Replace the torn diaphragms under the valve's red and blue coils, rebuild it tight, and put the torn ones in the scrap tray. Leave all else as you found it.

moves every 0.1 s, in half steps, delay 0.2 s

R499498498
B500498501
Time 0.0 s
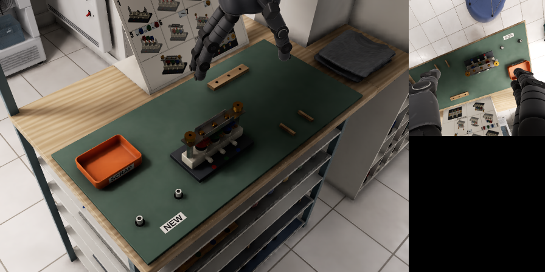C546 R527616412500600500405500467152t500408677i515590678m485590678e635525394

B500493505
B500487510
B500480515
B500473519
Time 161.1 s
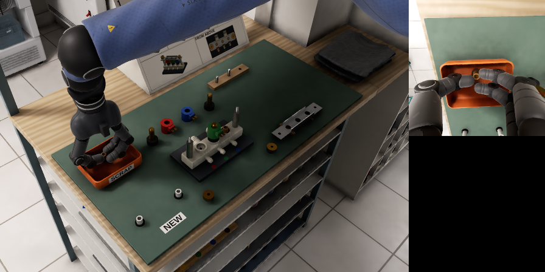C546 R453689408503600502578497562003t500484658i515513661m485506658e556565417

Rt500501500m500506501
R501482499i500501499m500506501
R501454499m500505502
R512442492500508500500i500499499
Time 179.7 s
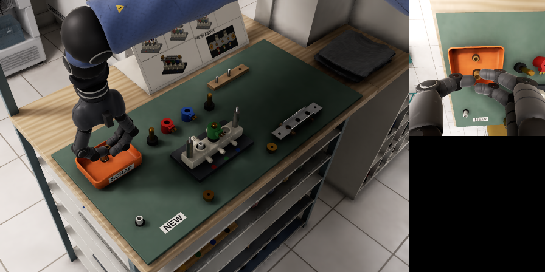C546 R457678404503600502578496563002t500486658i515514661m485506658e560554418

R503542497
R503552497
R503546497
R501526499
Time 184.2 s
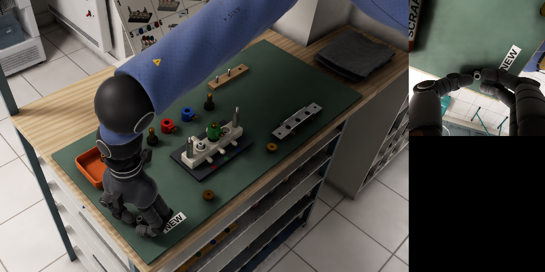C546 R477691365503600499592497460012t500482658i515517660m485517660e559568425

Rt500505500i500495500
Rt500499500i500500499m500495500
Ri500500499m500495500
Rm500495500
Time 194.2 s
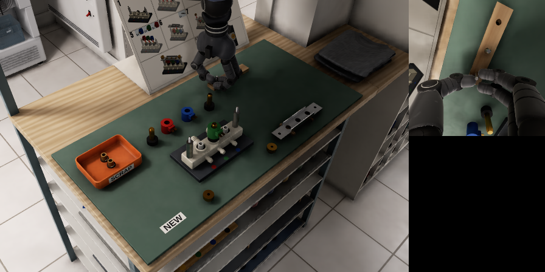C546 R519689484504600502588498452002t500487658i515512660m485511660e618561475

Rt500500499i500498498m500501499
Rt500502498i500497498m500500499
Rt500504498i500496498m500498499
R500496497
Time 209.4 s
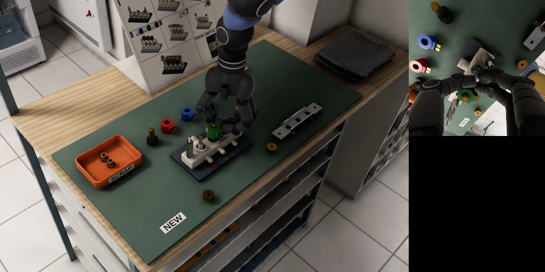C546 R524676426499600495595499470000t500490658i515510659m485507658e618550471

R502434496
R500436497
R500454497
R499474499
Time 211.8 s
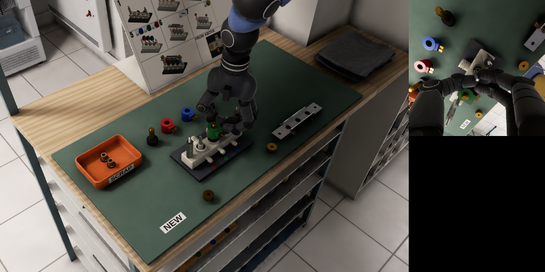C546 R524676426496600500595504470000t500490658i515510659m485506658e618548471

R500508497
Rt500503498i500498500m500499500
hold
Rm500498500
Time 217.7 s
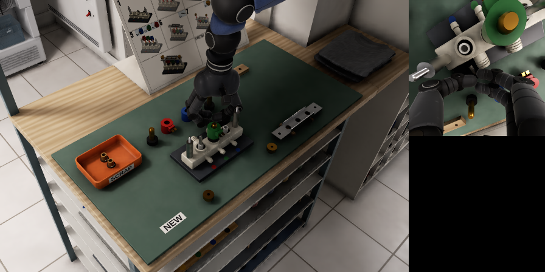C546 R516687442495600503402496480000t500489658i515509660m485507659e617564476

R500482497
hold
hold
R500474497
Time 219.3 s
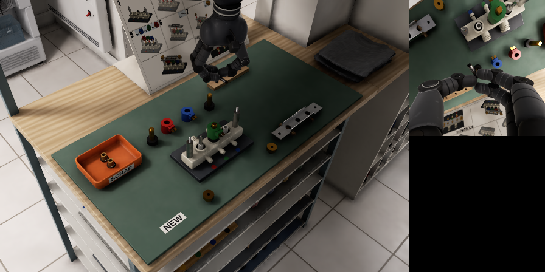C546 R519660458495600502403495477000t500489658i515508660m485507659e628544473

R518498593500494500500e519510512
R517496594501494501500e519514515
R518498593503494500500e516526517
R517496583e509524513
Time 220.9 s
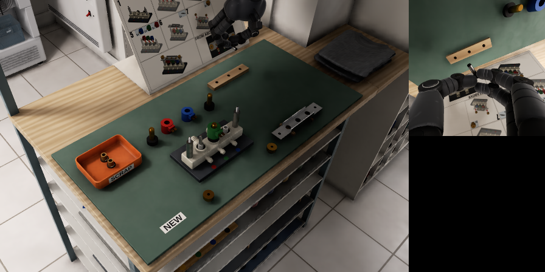C546 R527663498473594520408481466000t500489658i515508660m485507659e656553485

R502506496512500516500
R503506497512500516500
R503506494511498514500
R502504496511498514500e527518508
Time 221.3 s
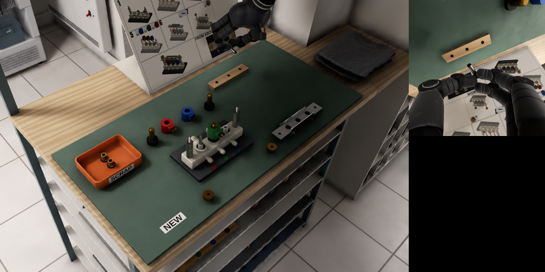C546 R527665498461587529411472464000t500489658i515508660m485507659e663556487

R502504496511500514500
R502504496509500513500
R502506496510500510500
R500506497510500510500
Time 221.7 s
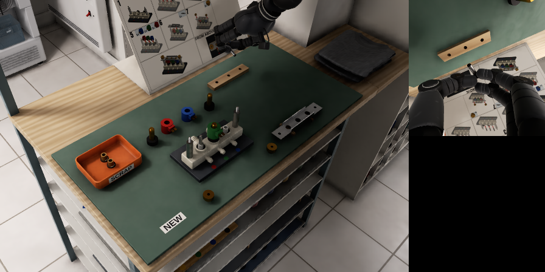C546 R527666498453581536414466461000t500489658i515508660m485507659e668559488

R502506496508500512500
R502506496508500512500
R503504497510500510500e524538511
R502504496510500510500
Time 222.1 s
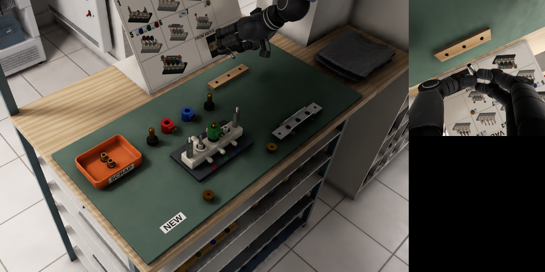C546 R527668498448575540416463460000t500489658i515508660m485507659e671563489

R502506496507500510500
R500504497507500510500
R502506496508500509500
R502506496508500509500
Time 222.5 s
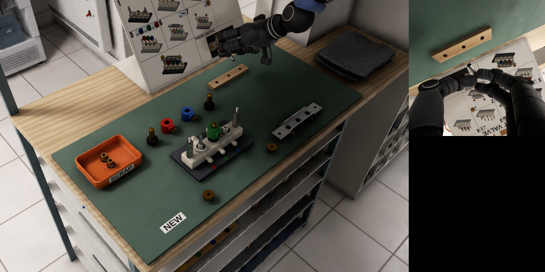C546 R527669497442568544419459457000t500489658i515508660m485507659e675568491

R500504497507500507500
R500504497505500509500
R502504496505500509500
R503502497
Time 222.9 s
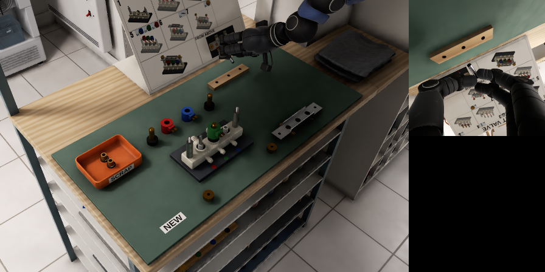C546 R527671498438562548422457455000t500489658i515508660m485507659e677572492

hold
hold
hold
hold
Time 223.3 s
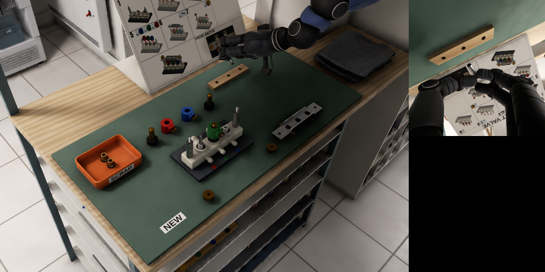C546 R527672498436559549423455454000t500489658i515508660m485507659e679575492

hold
R499496496
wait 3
R500500497503500503500
R500502497504500504500e514532506
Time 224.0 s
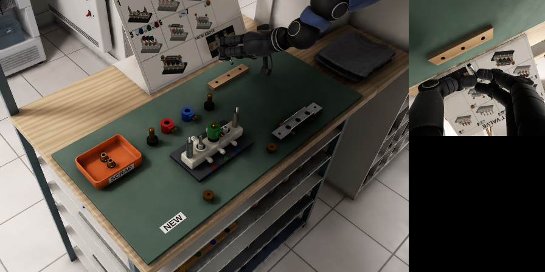C546 R527672497436559549423455454000t500489658i515508660m485507659e679575492

R500506497505500506500e521544508
R500506497505500506500e520542506
R502506496505500506500
R502504496505500506500
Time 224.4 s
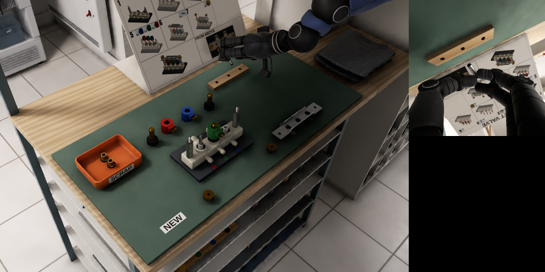C546 R527673497434556551425454453000t500489658i515508660m485507659e680579493

R501504499505500506500
R500504497504500507500
R500504497504500507500
R500504497504498504500
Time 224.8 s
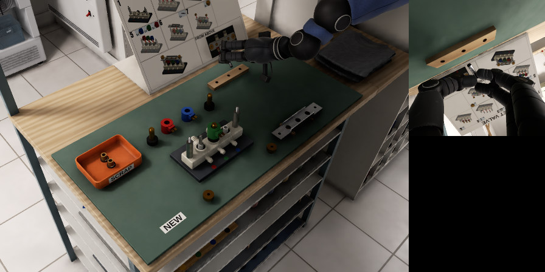C546 R527674497433552553426453452000t500489658i515508660m485507659e682584494

R500504497504498504500
R500502497
R502500496
R502496496501500501500
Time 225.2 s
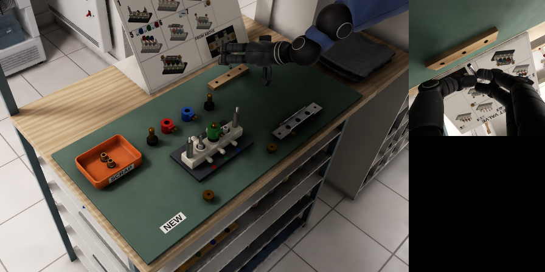C546 R527675498431548554428451451000t500489658i515508660m485507659e684587494

hold
hold
R492502500
R489508502
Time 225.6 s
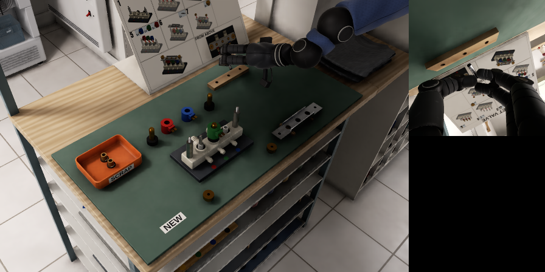C546 R527676497430547554429451450000t500489658i515508660m485507659e684587494

R490516501
R497518500
R500516497e496510501
R502510496e496506501
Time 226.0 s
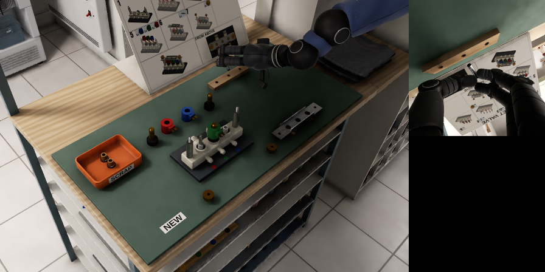C546 R526678498430547554429451450000t500489658i515508660m485507659e682589494

R500504494
hold
hold
hold
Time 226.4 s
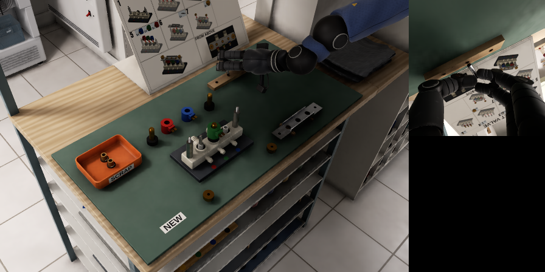C546 R526681498430547554429451450000t500489658i515508660m485507659e682590495

R501500499
R503504497
R504506496
R506506495
hold
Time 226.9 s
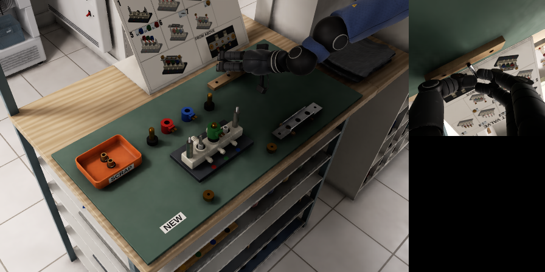C546 R526682498430547554429451450000t500489658i515508660m485507659e682590495

hold
hold
R506498492
R512500489e517518501
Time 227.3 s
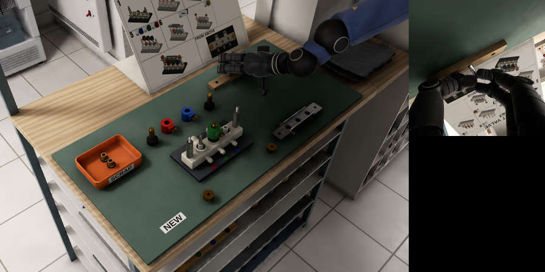C546 R527683498430547554429451450000t500489658i515508660m485507659e682591495

R510500490e518516499
Re508512500
hold
R500496497
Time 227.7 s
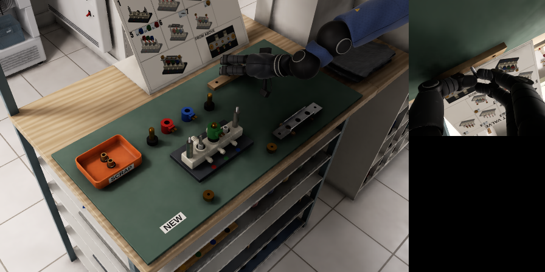C546 R528684497430547554429451450000t500489658i515508660m485507659e684593495

hold
hold
hold
R501496499
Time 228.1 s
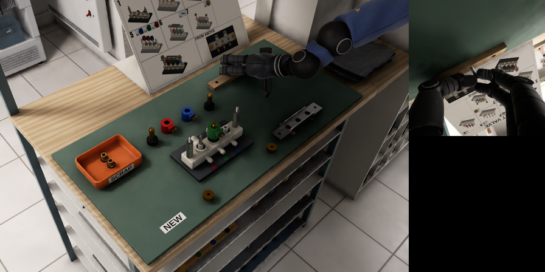C546 R528684497430547554429451450000t500489658i515508660m485507659e684593495

hold
hold
hold
R500494497t500501500
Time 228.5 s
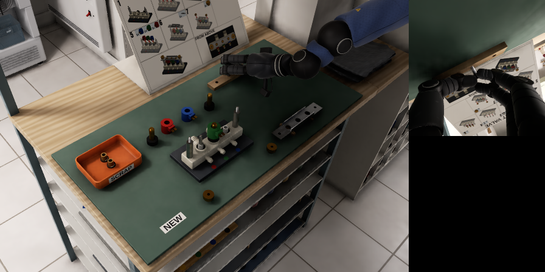C546 R528684497430547554429451450000t500489658i515508660m485507659e685593495

Rt500500499i500499500
Rt500498500i500502500m500502500
Rt500497500i500503500m500503500
Rt500496500i500505500m500505500
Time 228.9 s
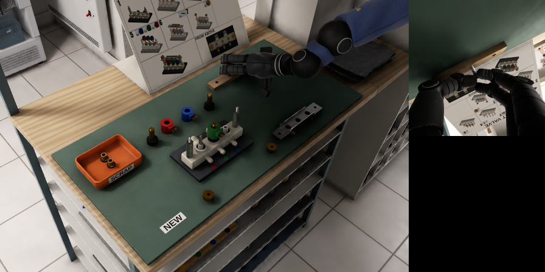C546 R528683497430547554429451450000t500488658i515508660m485507659e685593495

Rt500492500i500509500m500510500
Ri500508500m500510501
R504492493
R515486486
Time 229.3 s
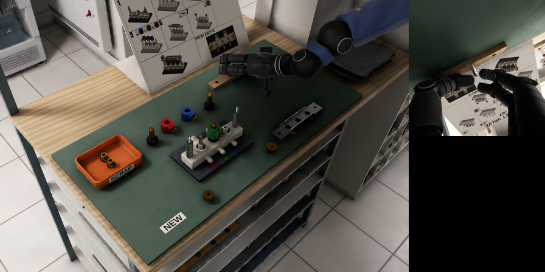C546 R528683497430547554429451450010t500482658i515515660m485514659e685593495

R522482479t500499501
R525480477
R519470482i500501500e521486496
R510452490
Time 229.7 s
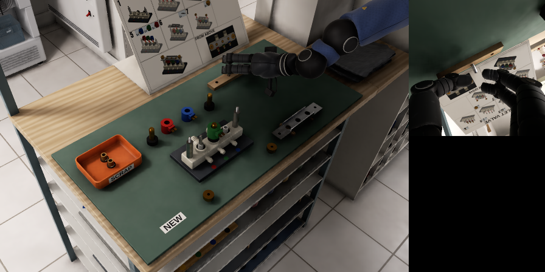C546 R532681494430547554429451450017t500479659i515519660m485519660e688593494

R502438496
R500426497e510466496
R500430497
R499440499
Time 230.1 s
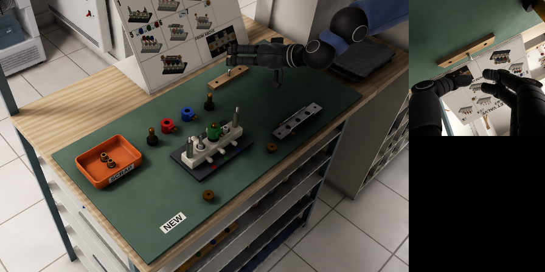C546 R534673493430546554429451450018t500479659i515520660m485519660e691589494

R499462499
hold
hold
hold
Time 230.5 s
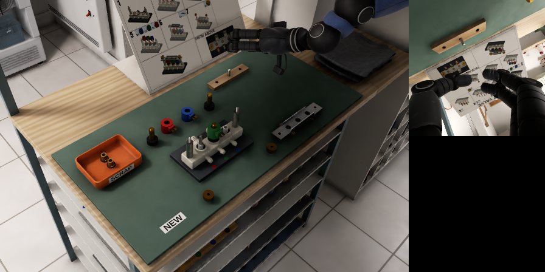C546 R534661493430547554429451450018t500479659i515520660m485519660e693583493

hold
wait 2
R500496494
hold
R499496496
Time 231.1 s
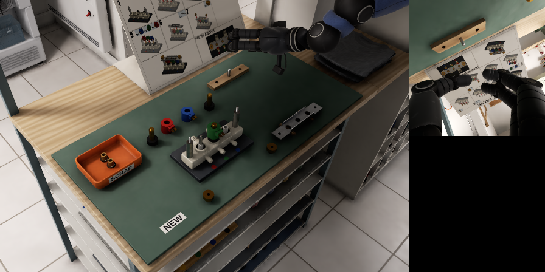C546 R534661493430547554429451450018t500479659i515520660m485519660e692583493

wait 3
R500498497501500499500
R497500497503496494500
R492502497505492490500
R486504497506488486500
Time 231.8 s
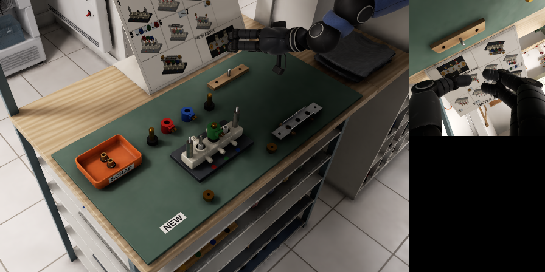C546 R533661492430547554429451450018t500479659i515520660m485519660e692583493

R482508498510484482500
R479512498512480478500
R477514496514476474500
R477514496515472469500
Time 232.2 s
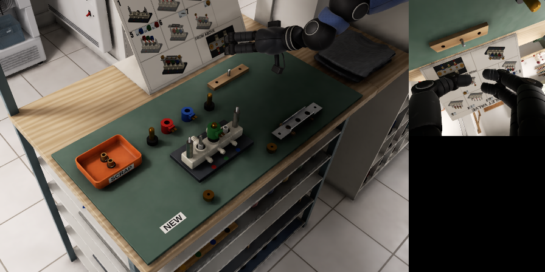C546 R531663492430551551429461442018t500479659i515520660m485519660e689581493

R476516495517468465500
R476516498518464464500
R477514496520460462500
R480514497518458461500
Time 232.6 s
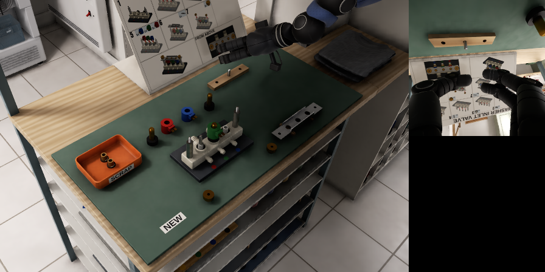C546 R527667492432559544435480427018t500479659i515520660m485519660e682577493

R483512497517456459500
R486508497517454459500
R489504497515454461500
R496502498514454459500
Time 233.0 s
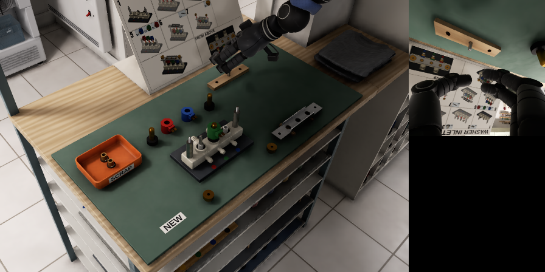C546 R522671492440573533462510408018t500479659i515520660m485519660e673571492

R504498504511454456500
R512494510508454456500
R518486510506456456500
R524480511503460459500
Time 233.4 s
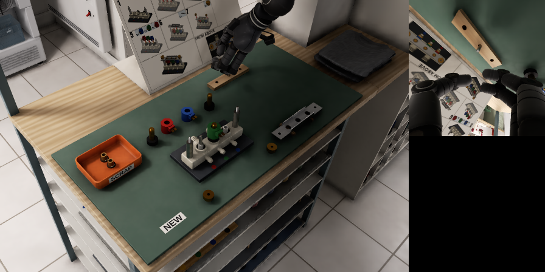C546 R521673492453586523500526403018t500479659i515520660m485519660e663563489

R522472506501464463500
R523466504498466466500
R521462499495468469500
R519458496494472473500e453474479
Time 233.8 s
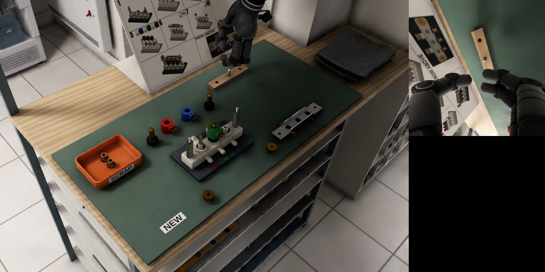C546 R526670495474595514537523410018t500479659i515520660m485519660e653554485

R517458495494476476500
R513460493494478481500
R510464493493482484500
R509470492493488487500
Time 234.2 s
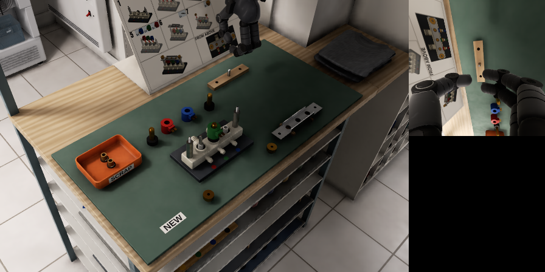C546 R530663494490599506559511420018t500479659i515520660m485519660e645547480

R506474492495490491500
R504480493497492494500
R503488494499496496500
R502494496
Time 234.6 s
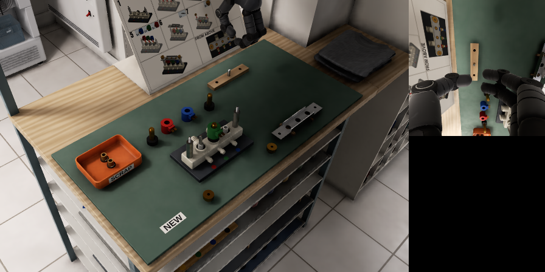C546 R532657493498600501567502426018t500479659i515520660m485519660e640543477

hold
hold
hold
R499488499500494500500t500504499i500496500m500496500
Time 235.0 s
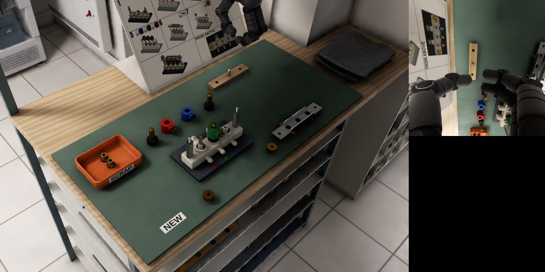C546 R533655493500600500569500427018t500479659i515520660m485519660e639542476

R497482497500488500500t500502499i500499500m500499500
R494482497501480499500t500503498i500498499m500498499
R492488497500474497500t500499500i500500501m500500501
R489492497500468497500t500501500i500498500m500499500
